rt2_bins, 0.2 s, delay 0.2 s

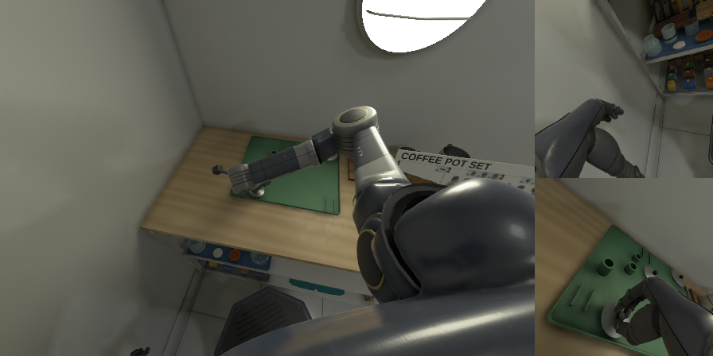R 499 -166 836, 0 0 -100, 70 -71 0, 7, tips 15 35 124, 24 57 126, 6 57 125, -10 40 59, -21 39 54. L 140 363 601, 0 0 -100, -100 -10 0, 96, tips 15 12 123, 21 -106 124, 4 -106 125, -13 -107 122, -28 -104 102. Base. Camera 100 -30 1453, 55 -25 -80, -41 -91 0

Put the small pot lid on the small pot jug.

0 123 103 145 128 128 111 255 128 128 128 128 128 128 128 128 128 128 128 127 128 129 127 128 128 128 128 128 128 0 128 128 128 128 128 128 128 128 128 128 128 128 128 128 128 128 128 128
